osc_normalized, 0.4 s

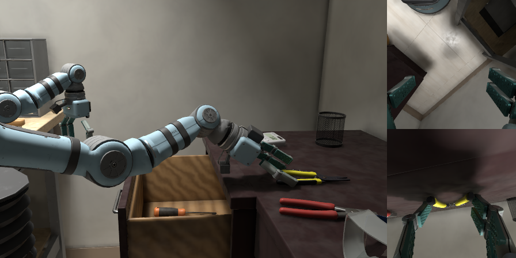R 667 -481 259, 58 -63 -52, 78 60 14, 74. L 553 211 218, 0 0 -100, 0 100 0, 120. Camera -46 -790 554, 74 62 -25, 64 -77 1

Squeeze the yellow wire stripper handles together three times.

[-0.004, 0.007, 0.004, 0.014, -0.013, 0.003, 0.02, -0.002, 0.002, 0.000, 0.000, 0.000, 0.000, -1.00]
